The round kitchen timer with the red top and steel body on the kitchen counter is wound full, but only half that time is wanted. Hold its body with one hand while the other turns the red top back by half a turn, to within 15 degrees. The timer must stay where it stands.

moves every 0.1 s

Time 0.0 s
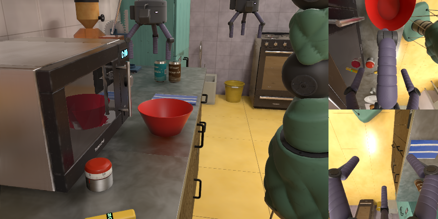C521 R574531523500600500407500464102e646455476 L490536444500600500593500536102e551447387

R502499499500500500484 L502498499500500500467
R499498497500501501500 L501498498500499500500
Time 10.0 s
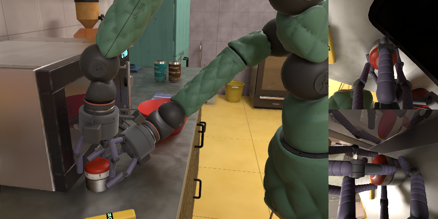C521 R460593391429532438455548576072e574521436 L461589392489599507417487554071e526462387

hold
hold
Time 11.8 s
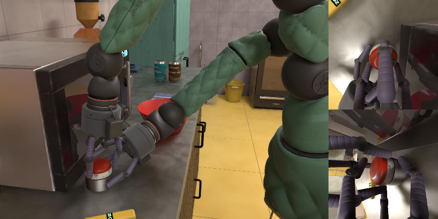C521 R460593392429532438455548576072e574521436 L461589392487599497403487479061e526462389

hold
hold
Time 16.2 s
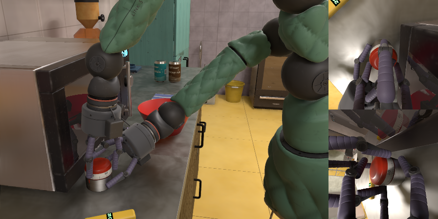C521 R460593392429532438455548576072e574521436 L461589392487599498403487479061e526462389

hold
hold
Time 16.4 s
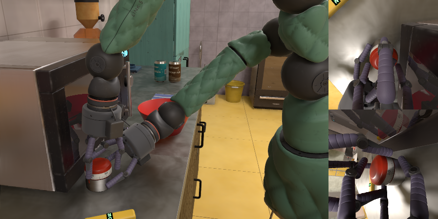C521 R460593392429533438455548576072e574521436 L461589392487599498403487479071e526462389

hold
L501498499500502501500
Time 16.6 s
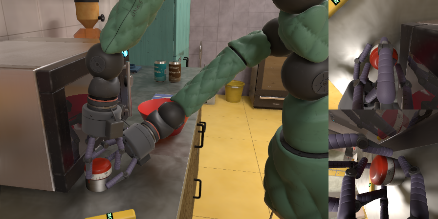C521 R460593392429533438455548576072e574521436 L461589392487599498403487479071e526462389

L501498499500517501500
L501498499500533500500
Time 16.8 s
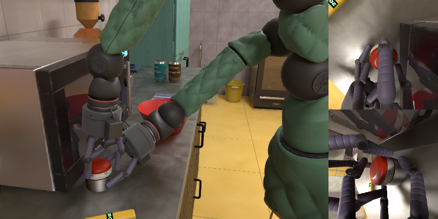C521 R460593392429533438455548576072e574521436 L461589392487599499402487489071e527462389

L501498499500546500500
L501498499500551500500
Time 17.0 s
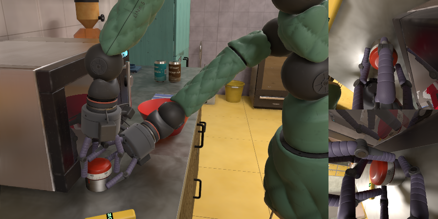C521 R460593392429533438455548576072e574521436 L461589392487599503402487516071e526462388

L501498499500551501500
L501498499500538501500
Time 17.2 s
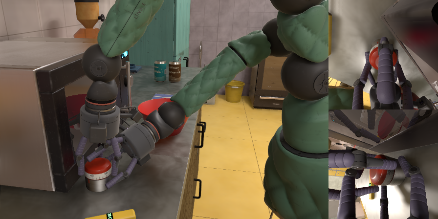C521 R460593392429533438455548576072e574521436 L461589392488599506411487544071e526462388

L501498499
hold
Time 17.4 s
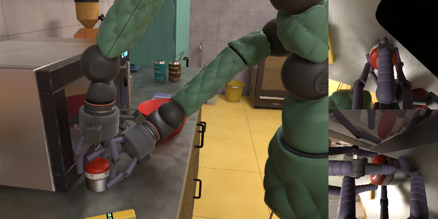C521 R460593392429533438455548576072e574521436 L461589392489599508416486553071e526462387

L501498500500502500500
hold
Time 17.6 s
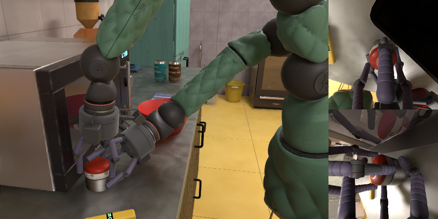C521 R460593392429533438455548576072e574521436 L461589392489599508417486554071e526462387

hold
L502498499500500500486
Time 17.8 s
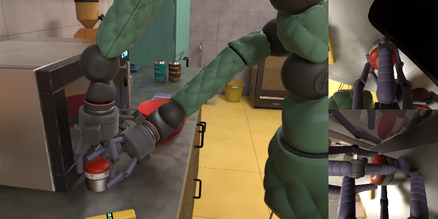C521 R460593392429533438455548576072e574521436 L461589392489599508417487554071e526462387

hold
hold
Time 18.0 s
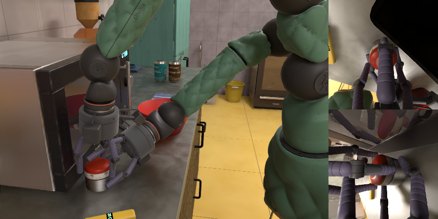C521 R460593392429533438455548576072e574521436 L461589392489599508417487554069e526462387

hold
L501498500
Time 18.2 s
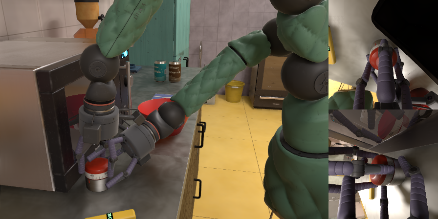C521 R460593392429533438455548576072e574521436 L461589392489599508417486554062e526462387

hold
hold
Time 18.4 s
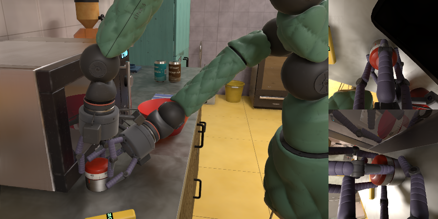C521 R460593392429533438456548576072e574521436 L461589392489599508417486554061e526462387

L502499500500499500494
L502499500500491500500
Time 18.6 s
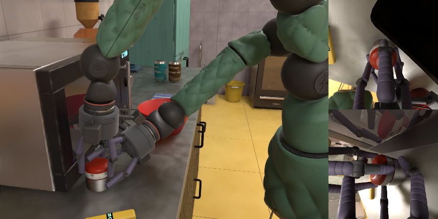C521 R460593392429533438455548576072e574521436 L461589392489599508416486553061e526462387

L502499500500481500500
L502499500500471500500
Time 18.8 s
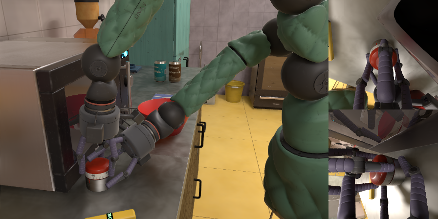C521 R460593392429533438455548576072e574521436 L461589392488599506411486543061e526462387

L501499500500464500500
L501499500500461500500
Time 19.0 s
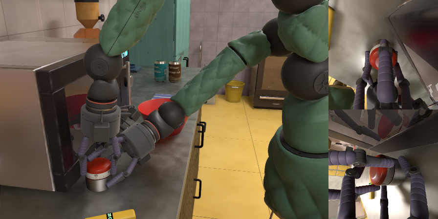C521 R460593392429533438455548576072e574521436 L461589392487599503404486524061e526462388

L501499500500460500500
L501499500500464500500e494501502
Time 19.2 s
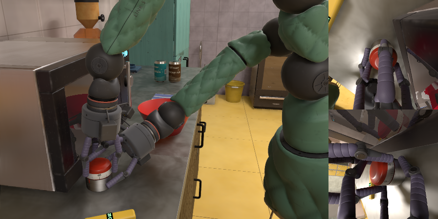C521 R460593392429533438455548576072e574521436 L461589392486599500401486501061e527462388

L501499500500470500500
L501499500500480500500
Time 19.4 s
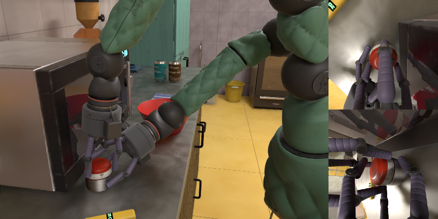C521 R460593392429533438455548576072e574521436 L461589392486599498402486485061e526462389

hold
hold
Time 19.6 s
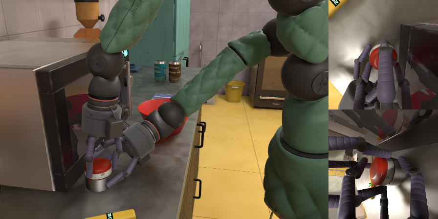C521 R460593392429533438455548576072e574521436 L461589392487599497403486479061e526461389

hold
hold
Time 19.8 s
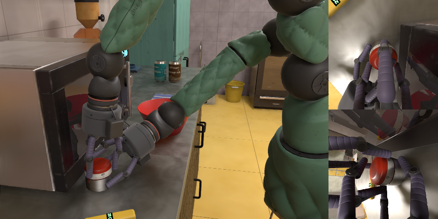C521 R460593392429533438455548576072e574521436 L461589392487599497403486479061e526461389

R501498499500501500513 L502499500500500500510
L502499500500500500509
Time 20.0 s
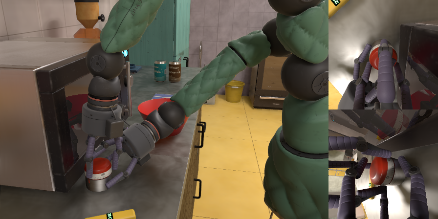C521 R460593392429533438456548576072e574521436 L461589392487599497403486479061e526461389

hold
hold
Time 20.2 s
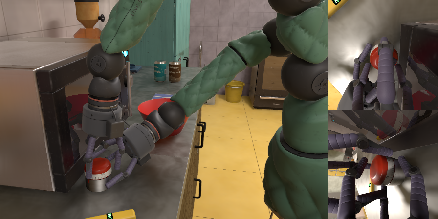C521 R460593391429533438456548576073e574521436 L461589392487599497403487479072e526462389

hold
R502499500
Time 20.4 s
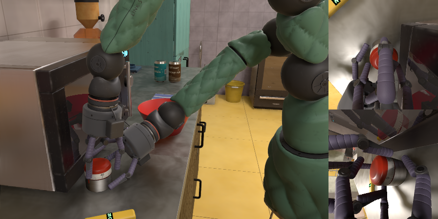C521 R460593391429533438456548576085e574521436 L461589392487599497403486479070e526462389

R503498501 L501497499
R507496504 L501491499
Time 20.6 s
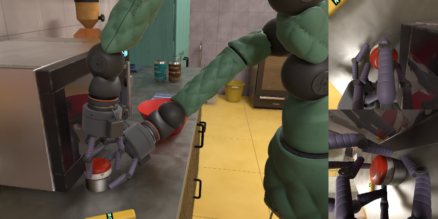C521 R460593392429533438456548576085e574521436 L461589392487599497403486479070e526462389

R512493509 L501483499
R519489514 L503473500
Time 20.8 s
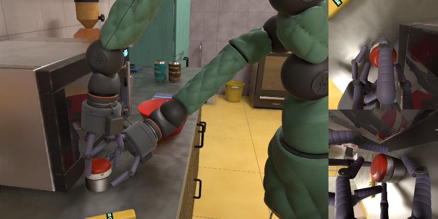C521 R462592393428533438456548576085e575519437 L461586392487599497403486479070e527461389

R524485518 L505465500
R526481520 L506461501
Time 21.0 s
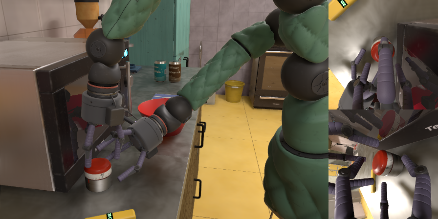C521 R466590397428533438456548576085e577515439 L461581392487599497403486479070e531458389

R526480521 L507459501
R526481521 L507460501
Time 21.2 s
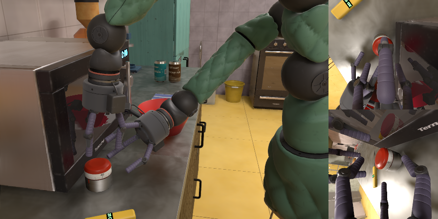C521 R470586400428532438456548576085e579509442 L462574392486599497403486479070e535455389

R525481520 L507462500
R521484517 L506468500
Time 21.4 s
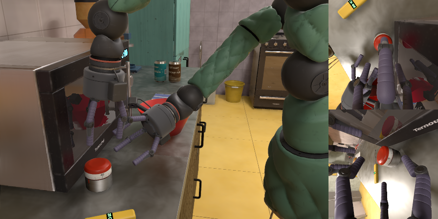C521 R474584404428533438456548576085e582505445 L463568393486599497403486479070e539453389

R516488511 L505475500
R510492506 L504485500
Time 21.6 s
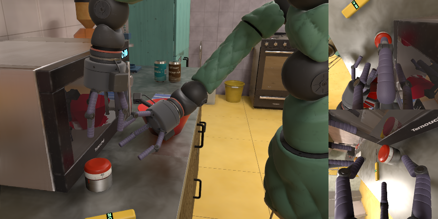C521 R477582406428533438456548576085e584502447 L464564393486599497403486479070e543451389

hold
hold
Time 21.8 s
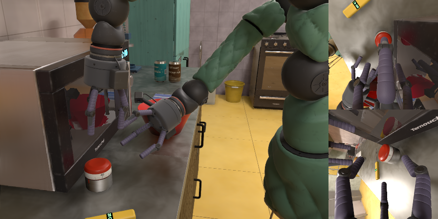C521 R477581406428533438456548576085e584501447 L464563393487599497403486479070e543451389

hold
hold
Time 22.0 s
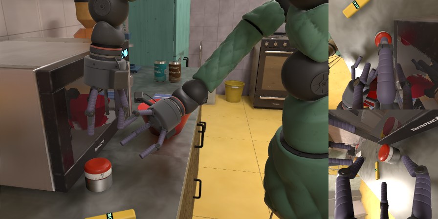C521 R477581406428533438456548576085e585501447 L464563393487599497403486479070e543451389

hold
hold
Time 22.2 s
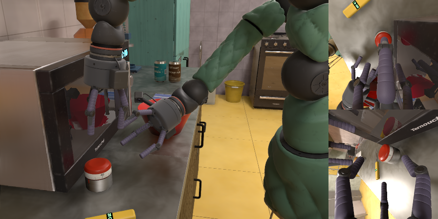C521 R477581406428533438456548576085e585501447 L464563393487599497403486479070e543451389

hold
hold
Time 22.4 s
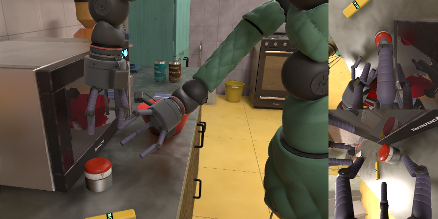C521 R477581406428533438456548576085e585501447 L464563393487599497403486479070e543451389

hold
hold
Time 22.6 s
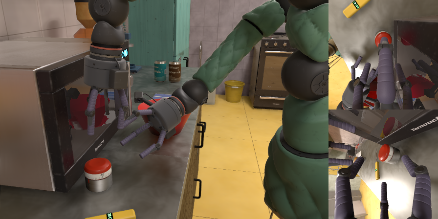C521 R477581406428533438456548576085e585501447 L464563393487599497403486479070e543451389

hold
hold
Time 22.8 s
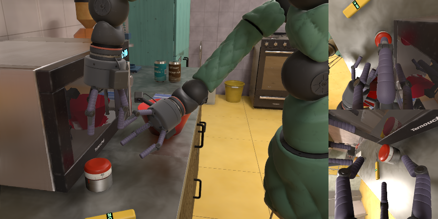C521 R477581406428533438456548576085e585501447 L464563393487599497403486479070e543451389

hold
hold
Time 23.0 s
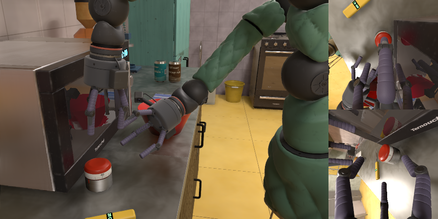C521 R477581406428533438456548576085e585501447 L464563393487599497403486479070e543451389

hold
hold
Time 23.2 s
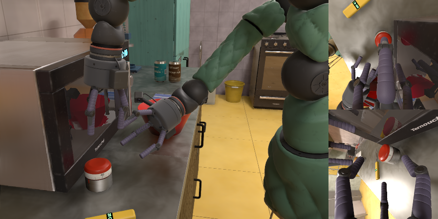C521 R477581406428533438456548576085e585501447 L464563393487599497403486479070e543451389

done
